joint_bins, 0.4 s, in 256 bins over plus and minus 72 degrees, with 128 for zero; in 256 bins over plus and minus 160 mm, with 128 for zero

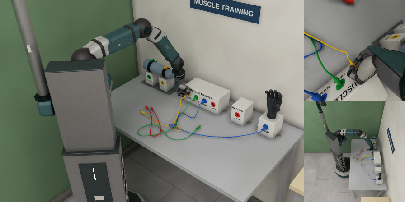R joints 52 74 73 21 -111, 400 -502 51, -21 -64 -74, 49 58 -65, 0, tips 22 36 106, 19 56 108, 7 45 63. Torso joints 799. Base. Camera -1363 -349 1228, 83 3 -56, 0 -100 -6

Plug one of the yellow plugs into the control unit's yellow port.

128 128 128 128 128 0 128 128 128 128 128 128 128 128 128 128 128 128 128
